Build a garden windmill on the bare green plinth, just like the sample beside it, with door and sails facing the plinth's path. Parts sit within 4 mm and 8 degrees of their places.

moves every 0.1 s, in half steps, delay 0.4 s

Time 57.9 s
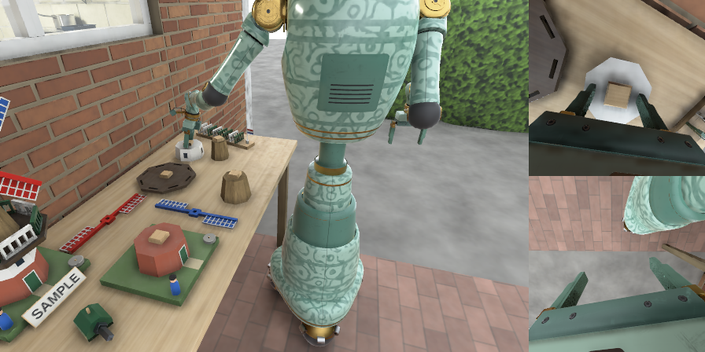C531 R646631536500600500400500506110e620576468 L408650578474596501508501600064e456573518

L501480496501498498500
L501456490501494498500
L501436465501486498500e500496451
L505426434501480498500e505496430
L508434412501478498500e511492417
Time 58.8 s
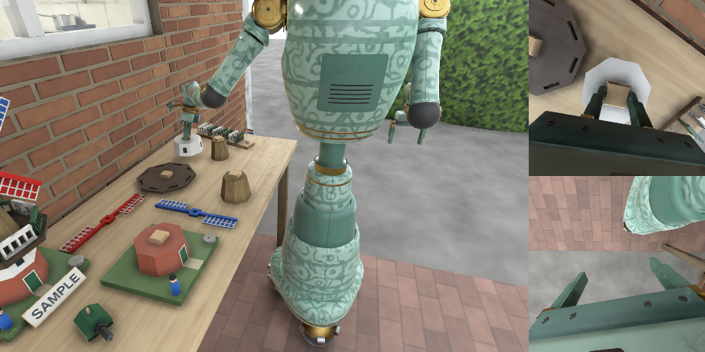C531 R646631536500600500400500506110e620576468 L409638570475597500498500600040e456572508

L510474387499476497500e539480422
L510478389501476498500e541478427
L511478386499476497500e547476429
L511480386499476497500e547474436
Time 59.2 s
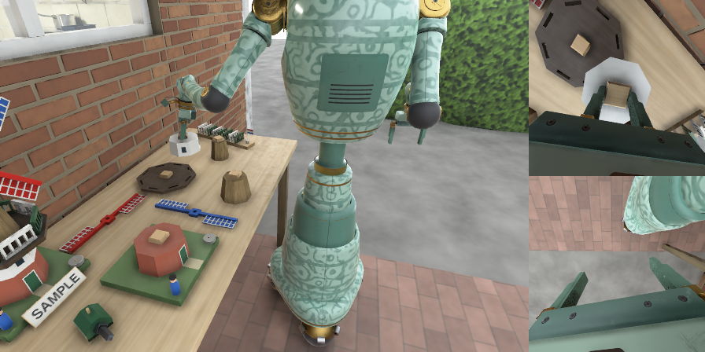C531 R646631536500600500400500506110e620576468 L411628548477597496480499598040e462570489

L510482387498474499500e549474443
L511484386498474499500e552472446
L510484387498476499500e560486461
L510486387498476499500e563498475
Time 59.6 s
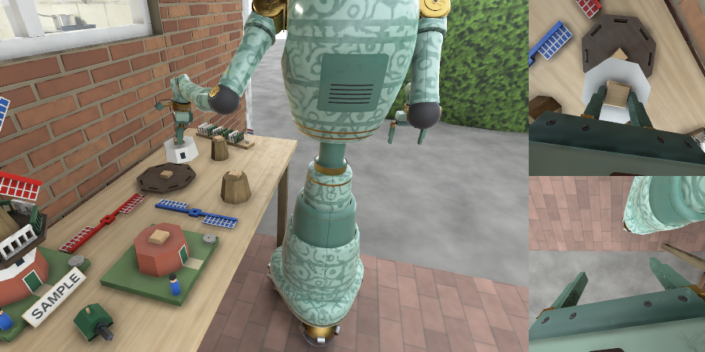C531 R646631536500600500400500506110e620576468 L414623524480598493463499593040e471565473

L512488388498476499500e558494477
L512488388498476499500e553500486
L512488388497476501500e548498489
L512490388497476501500e538492487
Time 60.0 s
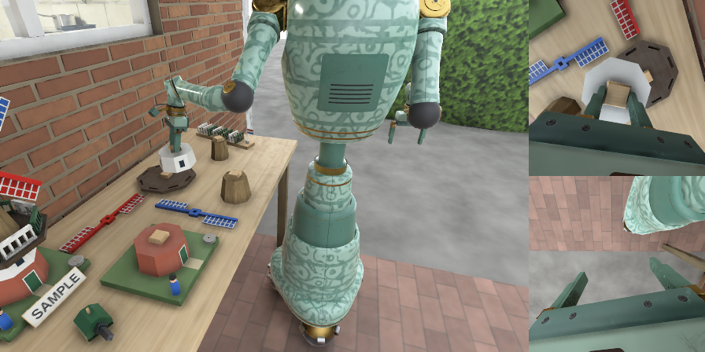C531 R646631536500600500400500506110e620576468 L416620500482598489446500584040e483560462

L512490388497476501500e531500496
L512490388498476499500e524500498
L512492388497476501500
L512492388496476501500
